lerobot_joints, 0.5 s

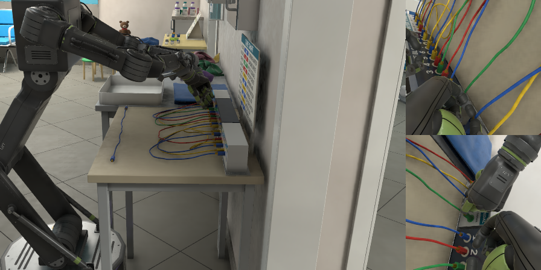R joints 69 7 -87 73 42 -47 0, 582 89 92, 44 -17 -88, 35 94 -1, 6, tips 17 32 106, 18 62 108, 7 43 74, -10 40 66, -21 39 59. L joints 51 36 -57 68 78 -54 -88, 611 224 34, 50 17 -85, 3 98 21, 0, tips 19 -36 107, 19 -54 107, 7 -45 64, -10 -43 57, -22 -42 52. Torso joints 463. Base. Camera 464 -1668 597, 6 94 -34, 100 -6 3
{"right_j1.pos": 69.1, "right_j2.pos": 7.4, "right_j3.pos": -86.9, "right_j4.pos": 73.3, "right_j5.pos": 42.0, "right_j6.pos": -46.9, "right_j7.pos": -0.4, "right_grip.pos": 6, "right_thumb_x.pos": 17.4, "right_thumb_y.pos": 31.9, "right_thumb_z.pos": 106.1, "right_index_x.pos": 18.1, "right_index_y.pos": 62.1, "right_index_z.pos": 107.7, "right_middle_x.pos": 6.7, "right_middle_y.pos": 43.3, "right_middle_z.pos": 73.9, "right_ring_x.pos": -9.7, "right_ring_y.pos": 40.3, "right_ring_z.pos": 66.2, "right_little_x.pos": -21.0, "right_little_y.pos": 38.8, "right_little_z.pos": 59.5, "left_j1.pos": 51.4, "left_j2.pos": 36.0, "left_j3.pos": -56.7, "left_j4.pos": 67.9, "left_j5.pos": 77.8, "left_j6.pos": -53.8, "left_j7.pos": -87.7, "left_grip.pos": 0, "left_thumb_x.pos": 19.4, "left_thumb_y.pos": -35.7, "left_thumb_z.pos": 106.5, "left_index_x.pos": 18.9, "left_index_y.pos": -54.1, "left_index_z.pos": 107.1, "left_middle_x.pos": 6.7, "left_middle_y.pos": -44.8, "left_middle_z.pos": 64.4, "left_ring_x.pos": -9.7, "left_ring_y.pos": -42.7, "left_ring_z.pos": 57.4, "left_little_x.pos": -21.6, "left_little_y.pos": -41.5, "left_little_z.pos": 52.0, "t1.pos": 462.6, "forward.pos": 0.0, "left.pos": 0.0, "turn_left.pos": 0.0}

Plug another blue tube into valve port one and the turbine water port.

{"right_j1.pos": 69.1, "right_j2.pos": 7.1, "right_j3.pos": -87.0, "right_j4.pos": 72.2, "right_j5.pos": 42.6, "right_j6.pos": -46.4, "right_j7.pos": -1.1, "right_grip.pos": 6, "right_thumb_x.pos": 17.4, "right_thumb_y.pos": 32.4, "right_thumb_z.pos": 106.4, "right_index_x.pos": 17.8, "right_index_y.pos": 61.6, "right_index_z.pos": 107.8, "right_middle_x.pos": 6.6, "right_middle_y.pos": 43.3, "right_middle_z.pos": 73.4, "right_ring_x.pos": -9.7, "right_ring_y.pos": 40.5, "right_ring_z.pos": 65.8, "right_little_x.pos": -21.5, "right_little_y.pos": 39.2, "right_little_z.pos": 59.1, "left_j1.pos": 50.0, "left_j2.pos": 35.8, "left_j3.pos": -55.5, "left_j4.pos": 67.5, "left_j5.pos": 76.6, "left_j6.pos": -48.2, "left_j7.pos": -91.1, "left_grip.pos": 0, "left_thumb_x.pos": 17.9, "left_thumb_y.pos": -43.9, "left_thumb_z.pos": 102.6, "left_index_x.pos": 20.2, "left_index_y.pos": -46.4, "left_index_z.pos": 103.3, "left_middle_x.pos": 6.6, "left_middle_y.pos": -44.7, "left_middle_z.pos": 63.8, "left_ring_x.pos": -10.8, "left_ring_y.pos": -42.6, "left_ring_z.pos": 55.7, "left_little_x.pos": -21.3, "left_little_y.pos": -41.6, "left_little_z.pos": 51.9, "t1.pos": 462.7, "forward.pos": -0.4, "left.pos": -0.1, "turn_left.pos": 0.0}
